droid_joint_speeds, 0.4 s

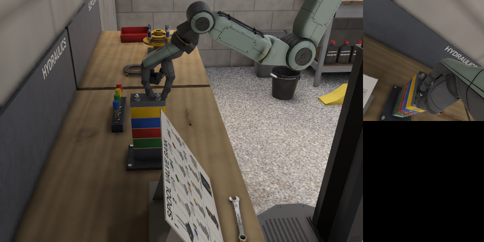R joints -10 16 102 -15 -84 23, 660 71 262, 0 0 -100, 96 -27 -1, 8, tips 19 37 149, 21 76 150, 8 53 89, -13 48 79. Torso joints 833. Base. Camera 676 1062 733, -8 -86 -50, -100 9 1

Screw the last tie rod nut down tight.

[0.08, -0.02, 0.02, 0.22, 0.07, -0.34, 0.96, 0.001, 0.006, -0.002, 0.001, -0.006, -0.001, 0.000, 0.000, 0.000, 0.000, 0.000, 0.000, 0.000, 0.000, 0.000, 0.000]
